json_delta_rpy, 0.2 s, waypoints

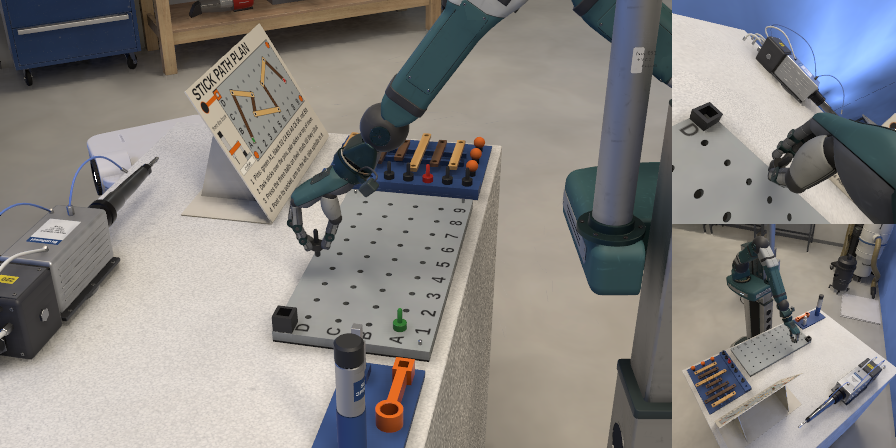R 160 592 1001, 1 0 -100, 18 98 0, 13, tips 15 32 124, 23 59 126, 6 61 125. Base. Camera -1159 471 1774, 87 6 -49, 5 -100 -4

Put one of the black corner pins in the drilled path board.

{"arm": {"position": {"x": -42.1, "y": 1.1, "z": -15.1}, "rotation": {"roll": -0.2, "pitch": 0.2, "yaw": 3.7}, "grip": 0.00, "thumb": {"thumb_x": 3.7, "thumb_y": 26.5, "thumb_z": -10.8}, "index": {"index_x": -2.4, "index_y": -13.2, "index_z": -5.2}, "middle": {"middle_x": -0.4, "middle_y": -11.7, "middle_z": -5.4}}}
